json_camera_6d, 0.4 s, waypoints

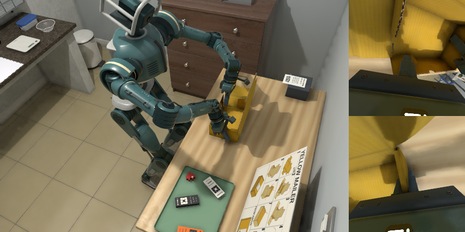R 265 102 1386, 47 70 53, -41 71 -58, 9. L 275 -72 1491, -6 85 52, -42 45 -79, 0. Base. Camera 1153, -8 -66 -75
{"right": {"position": [0.265, 0.102, 1.386], "rotation": [0.785, -0.053, -0.617, -0.406, 0.708, -0.578], "gripper": 0.009}, "left": {"position": [0.275, -0.072, 1.491], "rotation": [0.906, 0.264, -0.331, -0.419, 0.448, -0.790], "gripper": 0.000}, "base": [0.000, 0.000, 0.000]}

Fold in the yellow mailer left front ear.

{"right": {"position": [0.266, 0.108, 1.391], "rotation": [0.765, -0.077, -0.639, -0.411, 0.706, -0.577], "gripper": 0.000}, "left": {"position": [0.264, -0.067, 1.491], "rotation": [0.907, 0.263, -0.330, -0.417, 0.446, -0.792], "gripper": 0.000}, "base": [0.000, 0.000, 0.000]}
